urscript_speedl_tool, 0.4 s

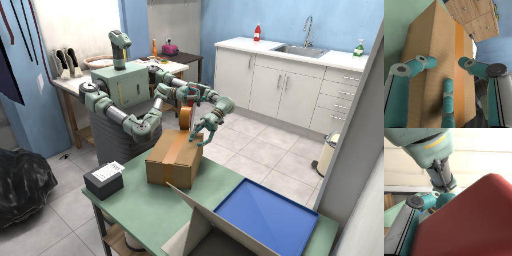R 71 506 1194, 94 -1 -33, -16 -88 -45, 22, tips 0 -2 138, -14 -10 92, 33 -19 84. L 21 611 952, -64 44 -63, -32 -90 -31, 41, tips 0 28 147, 25 -14 147, -25 -14 147. Base. Camera 1544, 1 50 87, 100 -1 0

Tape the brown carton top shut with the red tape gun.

speedl(in_tool([0.010, 0.007, -0.001, 0.00, -0.01, 0.04]), a=5) # right
rq_move(245) # right
set_thumb([0.000, 0.008, -0.006]) # right
set_index([0.000, 0.000, 0.000]) # right
set_middle([0.000, 0.000, 0.000]) # right
speedl(in_tool([0.000, 0.000, 0.000, 0.00, 0.00, 0.00]), a=5) # left
rq_move(158) # left
set_thumb([0.000, 0.000, 0.000]) # left
set_index([-0.002, 0.002, 0.002]) # left
set_middle([0.000, 0.000, 0.000]) # left
set_base([0.000, 0.000, 0.000])
